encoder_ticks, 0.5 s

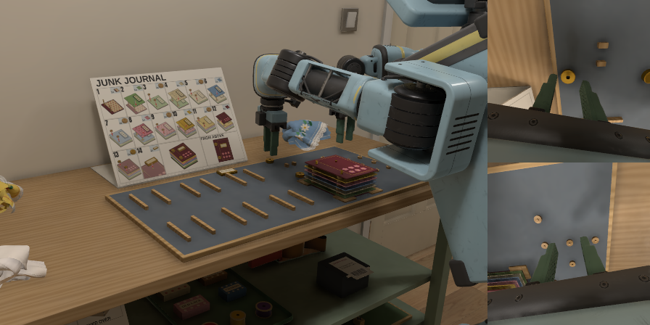R joints 124 26 -98 84 94 -84 -129, 571 -128 81, 0 0 -100, 11 -99 0, 36. L joints 126 3 -116 44 -66 77 111, 661 86 55, -1 0 -100, -96 27 1, 36. Torso joints 368. Base. Camera -486 1040 514, 76 -57 -32, -59 -81 3
3460,2342,932,3006,3121,1089,584,36,3481,2085,726,2550,1292,2928,3310,36,368,0,0,2048

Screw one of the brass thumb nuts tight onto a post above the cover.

3460,2342,932,3006,3121,1089,584,36,3456,2078,718,2540,1280,2904,3316,36,368,0,0,2048
